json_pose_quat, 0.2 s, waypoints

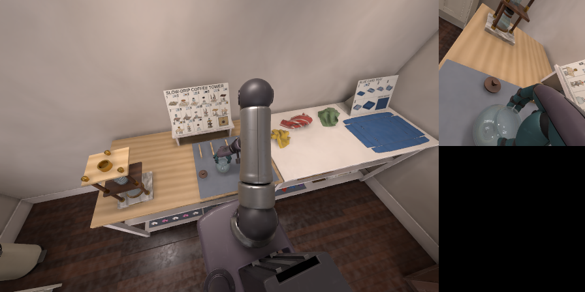R 454 -43 125, 1 0 -100, 44 90 0, 48, tips 15 15 124, 24 77 125, 7 78 125, -10 40 59, -21 40 54. Base. Camera 13 129 920, 57 -19 -80, -32 -95 0
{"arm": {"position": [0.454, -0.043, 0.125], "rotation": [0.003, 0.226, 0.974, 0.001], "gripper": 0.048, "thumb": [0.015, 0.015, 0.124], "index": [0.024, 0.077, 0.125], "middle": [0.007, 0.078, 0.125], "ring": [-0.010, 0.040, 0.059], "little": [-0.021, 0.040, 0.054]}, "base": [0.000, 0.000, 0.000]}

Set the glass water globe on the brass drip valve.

{"arm": {"position": [0.454, -0.043, 0.127], "rotation": [0.002, 0.226, 0.974, 0.000], "gripper": 0.034, "thumb": [0.017, 0.043, 0.118], "index": [0.023, 0.063, 0.122], "middle": [0.006, 0.063, 0.121], "ring": [-0.010, 0.041, 0.057], "little": [-0.021, 0.040, 0.052]}}
